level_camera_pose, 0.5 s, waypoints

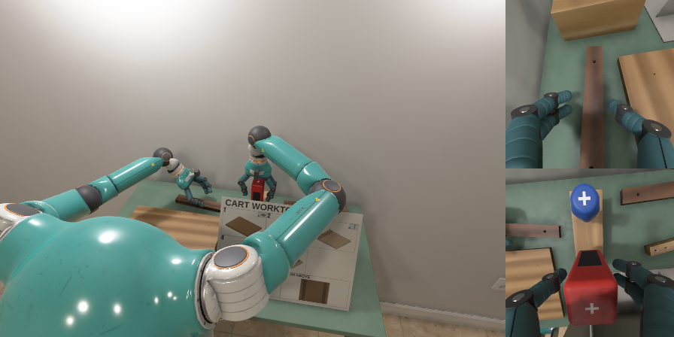R 40 713 812, 1 100 1, 98 -1 -18, 66, tips 0 -42 146, 12 41 146, -12 41 146. L -170 834 924, 60 80 -3, -27 17 -95, 52, tips 0 35 146, 12 -34 147, -12 -34 147. Base. Camera 886, 2 60 80, 100 -3 0
R510678453501600501598499482066t500500500i500500500m500500500 L458709481560580497473517405052t500500500i500500500m500500500 B500500500

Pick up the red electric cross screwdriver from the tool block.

R510687453500600501598500481066 L458709481560580497473517405053t500501500
